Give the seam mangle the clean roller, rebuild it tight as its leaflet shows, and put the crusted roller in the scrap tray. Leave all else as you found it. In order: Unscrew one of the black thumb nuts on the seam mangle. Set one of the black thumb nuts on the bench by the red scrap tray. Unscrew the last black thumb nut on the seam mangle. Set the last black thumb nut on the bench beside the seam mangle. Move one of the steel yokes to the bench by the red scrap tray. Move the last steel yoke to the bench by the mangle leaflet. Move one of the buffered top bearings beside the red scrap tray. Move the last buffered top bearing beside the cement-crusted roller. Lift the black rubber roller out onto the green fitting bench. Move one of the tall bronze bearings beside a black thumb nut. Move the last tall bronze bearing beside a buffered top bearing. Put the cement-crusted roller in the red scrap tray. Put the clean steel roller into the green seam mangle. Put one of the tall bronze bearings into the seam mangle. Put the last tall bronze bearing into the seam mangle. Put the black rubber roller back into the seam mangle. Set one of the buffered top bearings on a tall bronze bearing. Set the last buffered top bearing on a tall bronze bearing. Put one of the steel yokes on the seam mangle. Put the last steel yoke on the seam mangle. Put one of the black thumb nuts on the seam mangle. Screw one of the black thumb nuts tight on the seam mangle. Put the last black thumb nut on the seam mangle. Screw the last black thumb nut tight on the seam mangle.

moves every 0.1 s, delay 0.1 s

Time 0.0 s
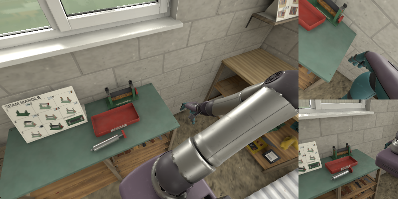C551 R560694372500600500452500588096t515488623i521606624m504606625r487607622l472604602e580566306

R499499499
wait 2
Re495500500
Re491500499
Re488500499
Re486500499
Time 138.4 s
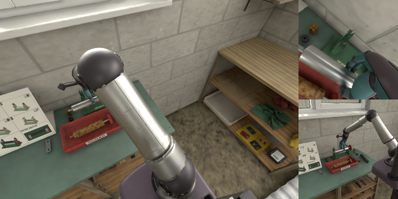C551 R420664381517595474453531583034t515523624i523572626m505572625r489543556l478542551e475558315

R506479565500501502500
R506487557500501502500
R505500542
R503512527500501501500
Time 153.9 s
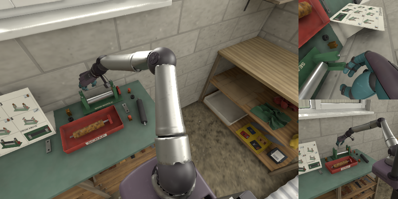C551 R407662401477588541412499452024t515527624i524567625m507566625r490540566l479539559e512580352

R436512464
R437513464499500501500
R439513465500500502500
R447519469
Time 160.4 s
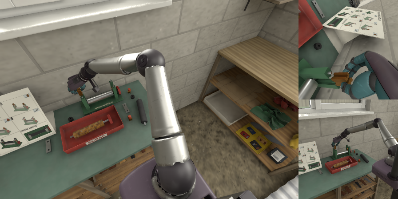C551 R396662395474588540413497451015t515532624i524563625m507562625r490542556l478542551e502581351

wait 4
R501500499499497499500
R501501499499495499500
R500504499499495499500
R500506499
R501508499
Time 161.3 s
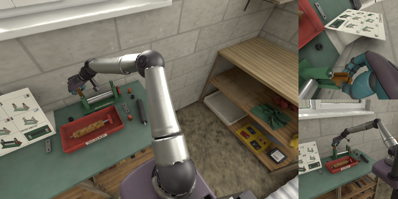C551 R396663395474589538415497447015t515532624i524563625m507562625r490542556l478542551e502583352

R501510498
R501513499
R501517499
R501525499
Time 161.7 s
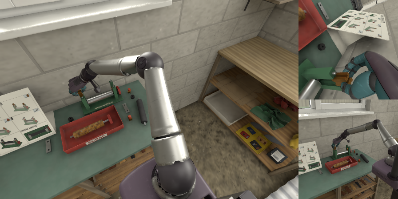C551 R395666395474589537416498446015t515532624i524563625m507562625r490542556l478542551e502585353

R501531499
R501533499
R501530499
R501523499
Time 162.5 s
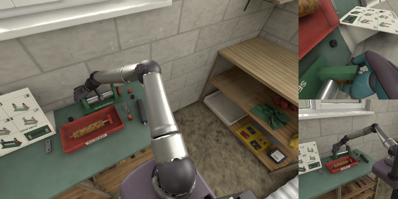C551 R396683395474589537416498446015t515532624i524563625m507562625r490542556l478542551e500595357

Ri498491497r500501499
hold
R501499499
Rt500509498i500495499m500496499
R501500499500499500500t501500500i501500500m500499500r500499500
Rt500498500i500502500m500502500
R501500500t500496500i500504500m500504500
R501494500t500490500i500511500m500512500r500499502l500499501
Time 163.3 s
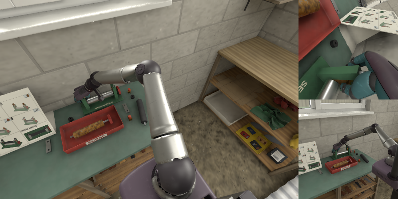C551 R395683395473589537416498446018t515530624i524564625m507563626r490542556l478542551e500596357

R501482500t500481500i500518500m500519500r500499504l501497503
R501469499t500484500l500498505
R502459499i500508500r500499506
R508456498499501500500m500502500
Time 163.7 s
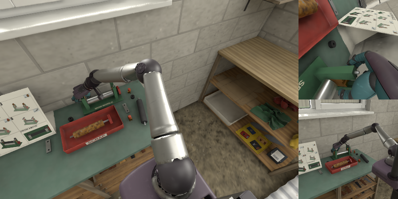C551 R396679395473589537416498446051t515515624i524580625m507580626r490541559l479539554e501593356

R518457498498502499500r500500504l501500502
R533467496497504496500r500500502
R550482495495506493500r500500502l500500502
R563497493494508491500l500500502
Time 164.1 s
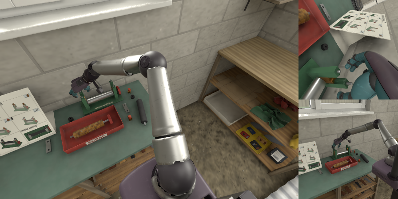C551 R400665394475590536415498448056t515511624i524582625m507582626r490540564l479539557e505582353

R570508493493509490500
R572513492493509490500
R572515492492508490500
R573516492492508490500
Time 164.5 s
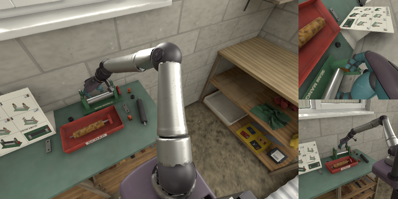C551 R422666392488594532410504456056t515511624i524582625m507582626r490540566l479539559e516573349

R573516492492508490500
R573516492492508491500e525487488
R573516492491509491500
R572516492491509491500
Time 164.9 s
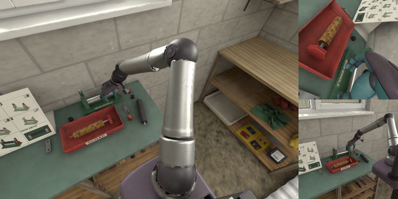C551 R447672390501597524407510464056t515511624i524582625m507582626r490540566l479539559e526568345

R572516492491509491500
R570515493491508491500
R567515493492507492500
R555515494493506493500
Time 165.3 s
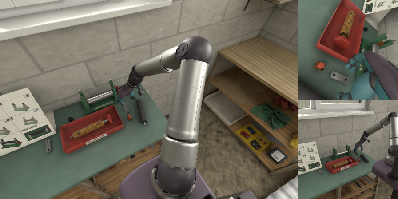C551 R472678387513598513405516472056t515511624i524582625m507582626r490540566l479539559e534565341

R538517495
R521515497497503497500
R509510498
hold
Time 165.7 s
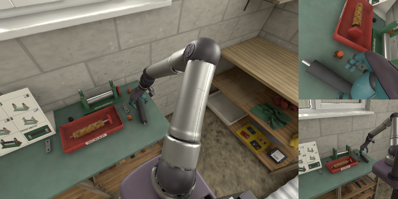C551 R487683385519598505405520476056t515511624i524582625m507582626r490540566l479539559e539566341

hold
hold
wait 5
R499507499
R499515499
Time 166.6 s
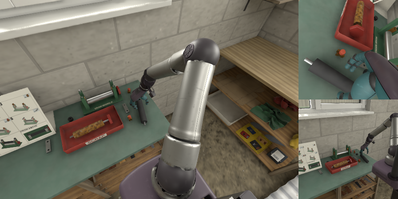C551 R488684385520598505405521477056t515511624i524582625m507582626r490540566l479539559e539566341

R499524499
R500528500
R500528500
R500525499
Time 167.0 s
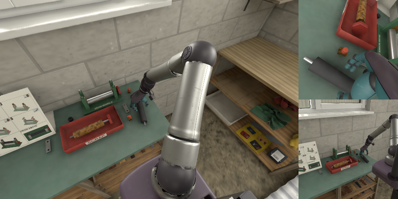C551 R487691385520598505405521477056t515511624i524582625m507582626r490540566l479539559e539571345

R500520499
R500515498
R501509499
hold
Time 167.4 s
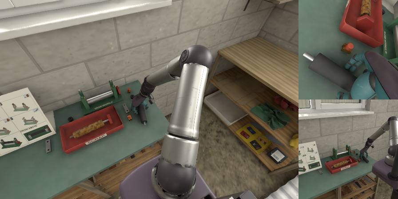C551 R487699385520598504405521477056t515511624i524582625m507582626r490540566l479539559e538576348

hold
hold
hold
Rt500512500i500488500m500488500
hold
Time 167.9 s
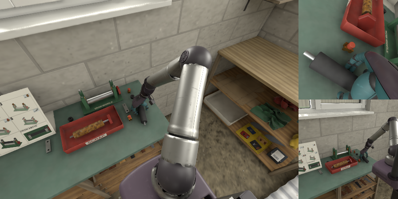C551 R487700385520598505405521477056t515511624i524582625m507582626r490540566l479539559e539576349

Rt500512500i500489500m500489500
Rt500504499i500498499m499498499
Rt501513497i499495498m499495497r500500498l500500498
Rt502522494i499490497m499490496r500500497l501500497
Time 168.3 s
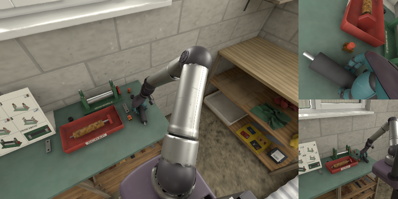C551 R487700385520598505405521477037t515520624i524573625m506573626r490540566l479539559e539576349

Rt502523494i499489498m500489496
Rt502523494i499486497m500487496r500500497l501501497
R499493499t502523494r500500497
R499484499l500500498
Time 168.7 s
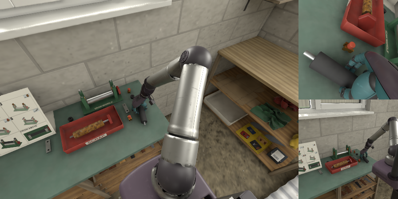C551 R488700385520598505405521477035t515522624i524572625m507572625r490540562l479540555e539577349

R500471499r500500497l500500498
R500461499
R499454499
R498452500t502524493r499501498l500501498
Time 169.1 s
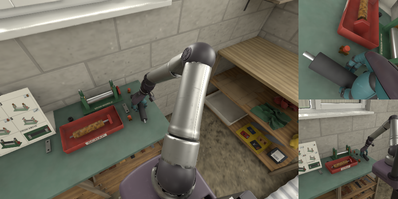C551 R487691385520598505405521477035t515522624i524571625m507572625r491540559l479540553e539572345

R493452501500502500500
R487456503500504500500
R476461507500511500500r500501499l500501499
R463467512500520500500
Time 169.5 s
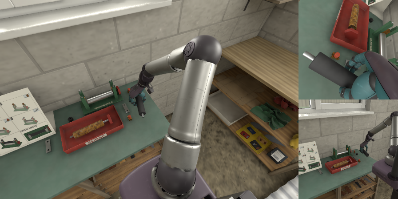C551 R485676386520598504404521480035t515522624i524572625m507572625r490541557l478541551e538563338

R451474516500528500500
R441480519500533500500i498487497r500502499
R436483521500535500500
R433485521500536500500
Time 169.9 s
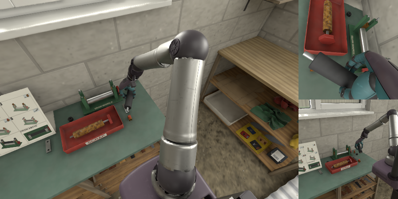C551 R468668392521598497403521511035t515522624i524572625m507572625r490543556l478542551e527558336

R433485521501536500500
R433485521501536500500
R433485521501536500500
R433485522501536500500
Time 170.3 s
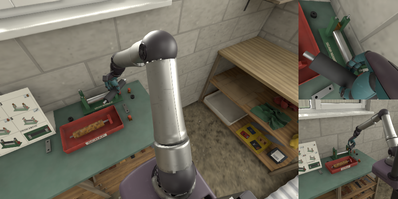C551 R446664399518598488416522549035t515522624i524572625m507572625r490543556l478542551e507558334

R436486521502534500500
R441487520502533500500
R452494516502527500500
R466503511501519500500
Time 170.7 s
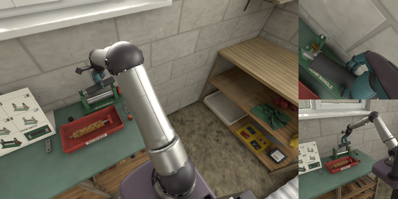C551 R424660405513598483442522578035t515522624i524572625m507572625r490543556l478542551e485563330

R480511506501511500500
R491516503
R497514501
R500509500
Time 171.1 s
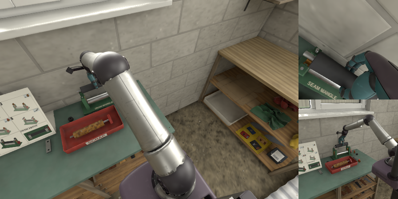C551 R417664408511598482452521585035t515522624i524572625m507572625r490543556l478542551e475569329

hold
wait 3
R502498500
hold
R503498500
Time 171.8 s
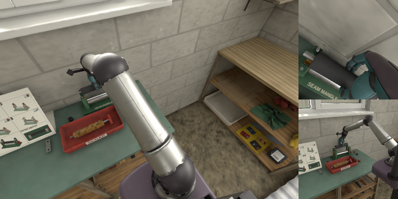C551 R417666408510598482452521585035t515522624i524572625m507572625r490543556l478542551e474571330

R503498500
hold
hold
hold
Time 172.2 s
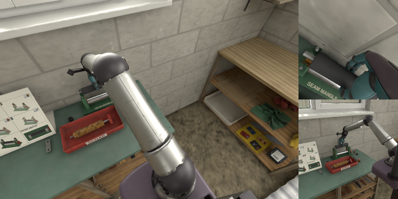C551 R417666408510598482452521585035t515522624i524572625m507572625r490543556l478542551e474571330

R502502499499502501500
R503506499499502502500
R503511499
R502513499500501501500
R502516499
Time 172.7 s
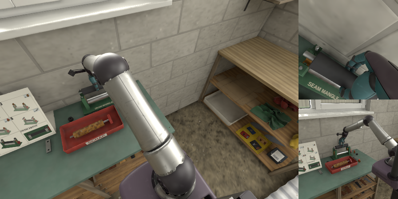C551 R417668408509598481454521586035t515522624i524572625m507572625r490543556l478542551e474571330

R501519500
R501521500
R501522500
R502518500
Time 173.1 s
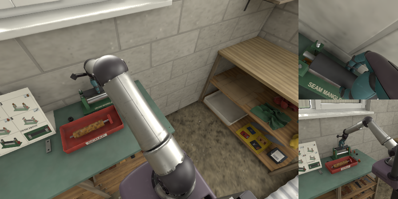C551 R417675408509598481454521586035t515522624i524572625m507572625r490543556l478542551e473574332

R502514499
R502507499
hold
hold
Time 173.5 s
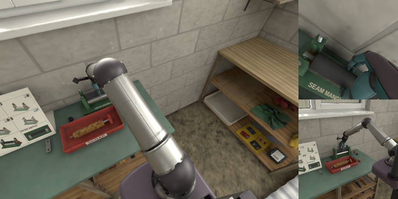C551 R417681408509598481454521586035t515522624i524572625m507572625r490543556l478542551e472577333

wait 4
R501498499
hold
hold
R501499499t501512498i499493499m500494499
Rt501500500i500499500m500499500
R501499499500499500500t500498500i500502500m500502500
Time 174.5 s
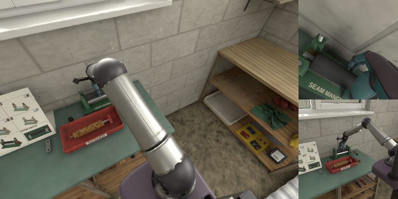C551 R417681408509598481454521586035t515522624i524572625m507572625r490543556l478542551e472577333

R501497499t500496500i500504500m500504500
R501489499t500492500i500508500m500508500r500499502l500499501
R502479500500501501500i500507500r500497503l501497503
R505468502i500504500m500504500r500499505l501498505
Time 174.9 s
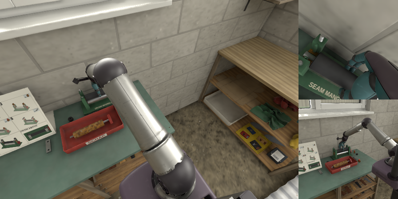C551 R417680407509598481453521586044t514518624i524577625m507577626r490543556l478541551e472577333

R510461504500499500500r500499503
R518461507502492500500r500501505l500500502
R527465512505484501500r500499505l500500503
R540475518508473502500t500501500
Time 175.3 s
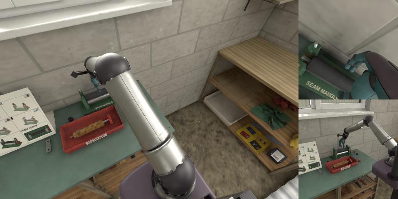C551 R420669409509598482452520585053t515513624i524581625m507581626r490541561l479539556e476571332

R552483523510465502500r500499503l500500503
R561490527511461503500
R564492529511459505500
R565495530511459507500
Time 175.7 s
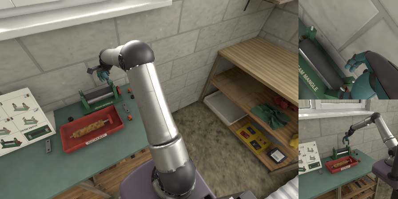C551 R434663416511599496424511564053t515513624i524581625m507581626r490540566l478539559e496566339

R564497530510459508500
R557505526509463508500
R547514521507469507500
R532527514504480505500
